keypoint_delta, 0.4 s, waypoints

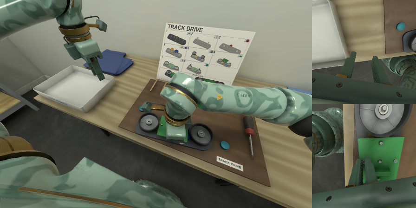R 54 367 155, 0 100 1, 6 0 100, 7. L -218 234 333, 0 100 0, 72 0 -69, 35. Base. Camera 425, 0 78 63, 100 0 0

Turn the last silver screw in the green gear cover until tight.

R500500500527501495472501507 L500500500 B500500500
